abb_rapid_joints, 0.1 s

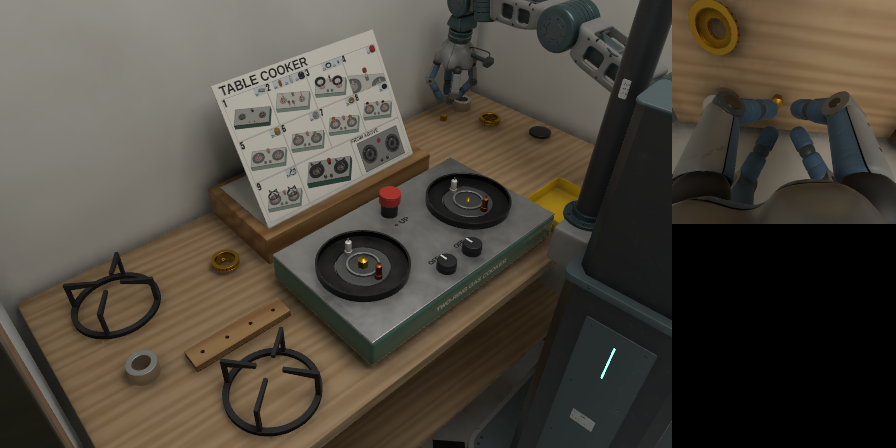R joints -62 -20 65 36 1 73 -55, 223 706 93, 2 9 -100, -72 69 5, 28, tips 0 -23 157, 24 0 157, 0 24 157, -23 0 157. Torso joints 587. Base. Camera -986 -129 832, 52 56 -64, 72 -69 -2
MoveAbsJ [-61.5,-20.2,65.2,36.4,1.0,73.0,-55.2], vmax, fine, tool0;
g_MoveTo 28.4;
Set_thumb [0.0,-23.4,157.0];
Set_index [23.5,0.0,157.5];
Set_middle [0.0,24.0,157.2];
Set_ring [-23.3,0.0,157.3];
Set_torso [586.7];
Set_base [0.0,0.0,0.0];

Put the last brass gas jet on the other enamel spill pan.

MoveAbsJ [-66.7,-12.6,71.8,27.2,0.4,74.4,-57.6], vmax, fine, tool0;
g_MoveTo 28.9;
Set_thumb [0.0,-24.2,157.3];
Set_index [23.9,0.0,157.6];
Set_middle [0.0,23.9,157.5];
Set_ring [-23.7,0.0,157.4];
